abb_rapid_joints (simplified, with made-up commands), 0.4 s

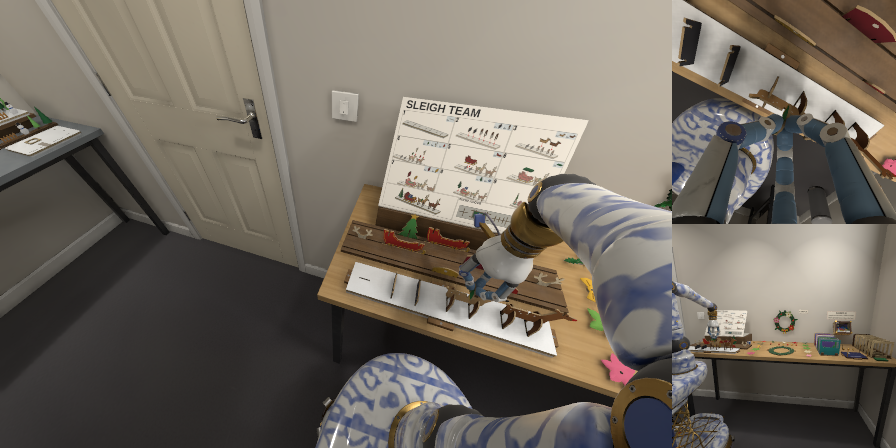R joints 21 -9 9 124 4 65 79, 348 -44 124, 0 4 -100, -5 -100 -4, 2, tips 0 -9 146, 7 5 145, -7 5 145. Torso joints 402. Base. Head 16 48. Camera 16 173 605, 65 19 -74, 28 -96 0
MoveAbsJ [21.4,-9.0,9.5,124.1,4.4,65.2,78.8], v10, fine, tool0;
g_MoveTo 1.5;
Set_thumb [0.0,-9.4,146.2];
Set_index [6.6,5.0,145.3];
Set_middle [-6.8,5.2,144.9];
Set_torso [401.8];
Set_base [0.0,0.0,0.0];
Set_head [16.5,47.7];

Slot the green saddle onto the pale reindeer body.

MoveAbsJ [21.4,-9.4,9.2,126.1,5.3,62.4,78.4], v20, fine, tool0;
g_MoveTo 0.0;
Set_thumb [0.0,-1.0,142.1];
Set_index [-1.2,-1.1,140.3];
Set_middle [-0.2,-0.2,140.8];
Set_base [-0.1,-0.1,0.0];
